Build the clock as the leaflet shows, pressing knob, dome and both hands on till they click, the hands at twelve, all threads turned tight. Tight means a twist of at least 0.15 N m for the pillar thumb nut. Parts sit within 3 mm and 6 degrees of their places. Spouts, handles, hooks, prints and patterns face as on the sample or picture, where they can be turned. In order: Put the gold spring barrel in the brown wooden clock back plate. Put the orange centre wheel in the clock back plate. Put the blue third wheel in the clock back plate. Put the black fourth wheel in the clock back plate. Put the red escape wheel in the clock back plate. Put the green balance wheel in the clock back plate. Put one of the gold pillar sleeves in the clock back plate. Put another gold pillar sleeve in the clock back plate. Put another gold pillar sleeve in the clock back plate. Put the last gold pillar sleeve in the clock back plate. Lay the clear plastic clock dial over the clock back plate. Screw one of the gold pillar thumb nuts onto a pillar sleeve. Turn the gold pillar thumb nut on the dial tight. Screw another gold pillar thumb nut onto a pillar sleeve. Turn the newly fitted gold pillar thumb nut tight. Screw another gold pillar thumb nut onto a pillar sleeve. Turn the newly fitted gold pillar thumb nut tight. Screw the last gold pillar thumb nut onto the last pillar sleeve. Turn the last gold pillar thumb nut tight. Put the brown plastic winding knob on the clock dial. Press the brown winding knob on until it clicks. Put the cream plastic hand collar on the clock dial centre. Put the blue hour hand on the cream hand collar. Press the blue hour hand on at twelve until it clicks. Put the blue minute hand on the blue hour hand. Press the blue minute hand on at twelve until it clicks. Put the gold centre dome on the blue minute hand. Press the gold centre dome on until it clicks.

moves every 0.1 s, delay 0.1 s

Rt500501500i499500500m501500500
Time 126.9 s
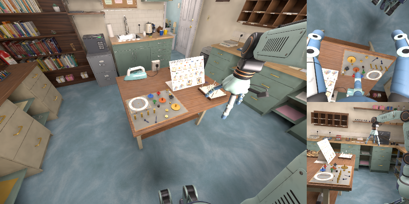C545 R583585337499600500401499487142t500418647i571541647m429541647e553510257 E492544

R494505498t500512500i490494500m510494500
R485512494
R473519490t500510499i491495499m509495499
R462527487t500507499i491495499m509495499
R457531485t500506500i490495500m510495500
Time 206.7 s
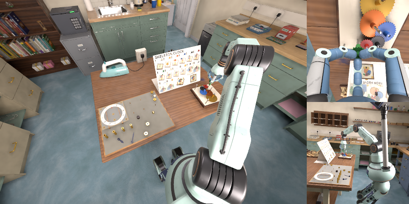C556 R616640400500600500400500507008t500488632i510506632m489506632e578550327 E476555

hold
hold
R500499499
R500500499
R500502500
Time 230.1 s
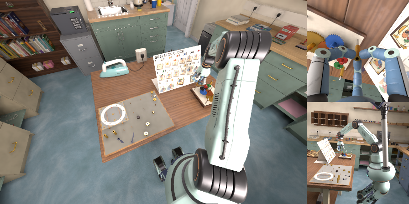C555 R588641397500600500475500597009t500487632i510506632m489506631e563539324 E476555

R500524499
R500519499
R500513500
R500510500
R500508500
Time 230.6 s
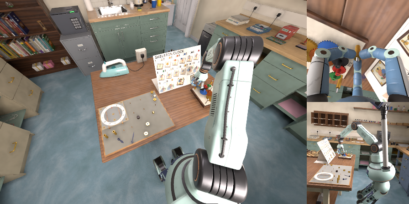C556 R588651397500600500475500597009t500487632i510506632m488506631e564543327 E476555

R500505500
hold
Rt500505497i496495497m505496497
hold
Rt500504498i497497498m504497498
R500500499500499500500t500501499i498499499m501499499
R500500499500498500500t500499500i501501500m499501500
R500500500500498500500t500497500i502502500m497502500
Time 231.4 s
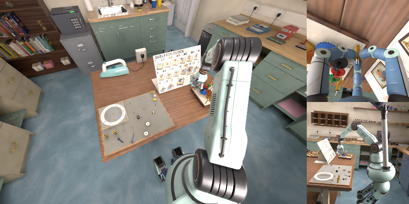C556 R588653397500600500474500597009t500487632i510506632m488506632e564544327 E476555

Rt500495500i504502500m496502500
hold
Ri504502500m498501500
R500498500t500496500i505503500m497503500
R500487500m497503501
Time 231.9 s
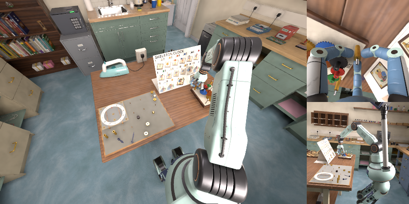C556 R588653397500600500472500596019t500482632i514508632m484508632e564544327 E476555

R497476498t500497501i503502501
R486468491
R473468483
R460476475
R450487469
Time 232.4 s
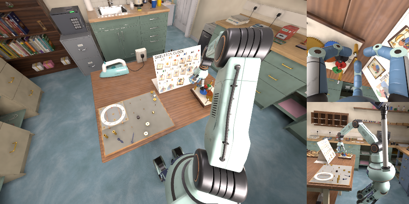C556 R582640393500600500472500596027t500478633i519511633m481511633e559535321 E476555

R447494467
R447497467
R447499467
R447500467
R447501467
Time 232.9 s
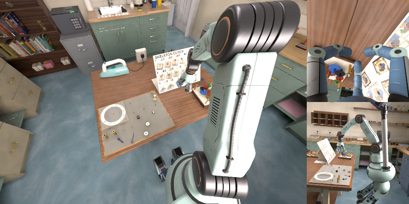C556 R554636376500600500473500596027t500478633i519511633m481511633e546521307 E476555

R447501467
R447502466
R447503467
R446503467
R447503467
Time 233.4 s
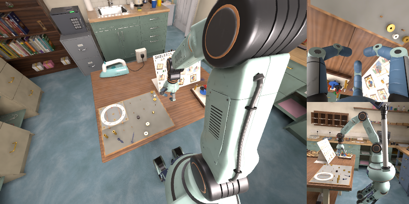C556 R525637358501600500473500596027t500478633i519511633m481511633e536515296 E476555

R448504467
R447504467500500501500
R446505467
R446506467
R446507468
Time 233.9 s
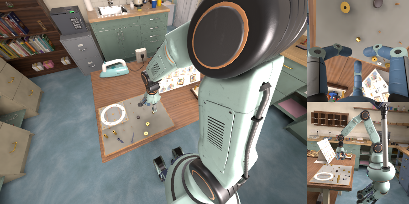C556 R496639340501600500473500596027t500478633i519511633m481511633e528514289 E476555

R446507468
R446507467
R446508467
R446509468
R446510468
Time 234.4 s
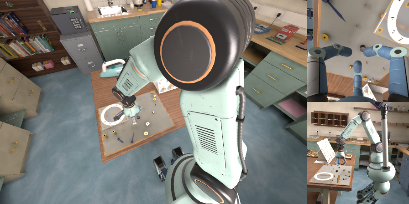C556 R467643322501600500473500596027t500478633i519511633m481511633e515517287 E476555

R448511469
R452513471
R464513478
R476512486
R489507494
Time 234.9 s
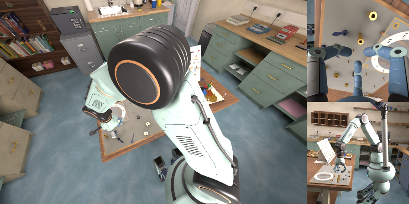C556 R441649306501600500473500596027t500478633i519511633m481511633e499525285 E476555

hold
hold
hold
R500506500t500506500i496497500m504497500
R500513500
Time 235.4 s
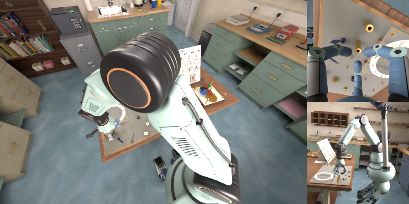C556 R438651305500600500473500596027t500478633i519511633m481511633e496527285 E476555

R500515500t500506500i495497500m504497500
R500513500t500504500i495498500m505498500
R500508500t500504500i495498500m505498500
R500503500t500504500i495498500m505498500
Rt500504500i495497500m505497500
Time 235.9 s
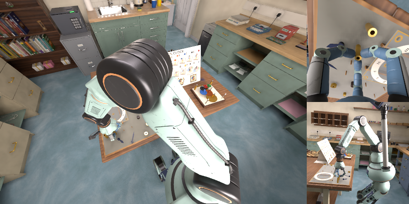C556 R439657304501600500473500596012t500486633i512507633m487507633e493530286 E476555

Rt500501499i498498498m502499498
Rt500502497i495497495m505497495
Rt500504495i493496493m507496493
Rm507496495
R500495500t500504497i494497496
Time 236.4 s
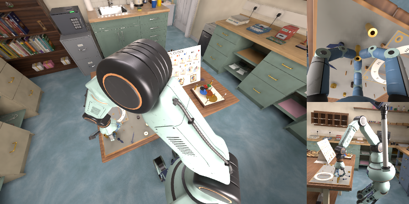C556 R439657304500600500473500596009t500487632i511505632m489506632e493530286 E476555

R500490500t500504498
R500482500
R503477502
R518473507500499500500
R536475513500498500500
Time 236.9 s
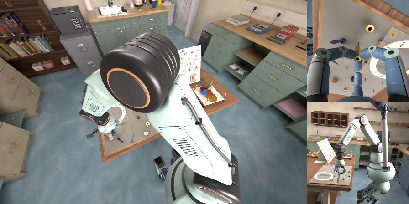C556 R439650305500600500473500596008t500488632i511505632m489506632e497526285 E476555

R550480517500497500500
R556487520500496500500
R558491521500495499500
R558492521500495499500
R560493521500495499500
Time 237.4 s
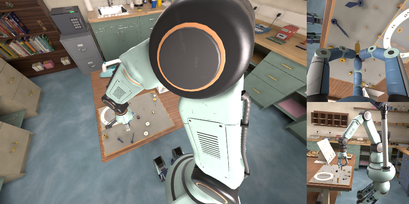C556 R465641314499600500467500594008t500487632i510505632m489506632e517515283 E476555

R559494521500495499500
R559494521500494499500
R559494521500494499500
R559495521500494499500
R560495522500494498500
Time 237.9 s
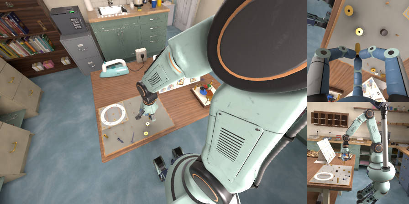C556 R497637325499600499457500590008t500487632i510505632m489506632e533509280 E476555

R560496522500494498500
R560496522501493499500
R559496521501493499500
R559496521500493498500
R560497522500493498500i494498496m505495495
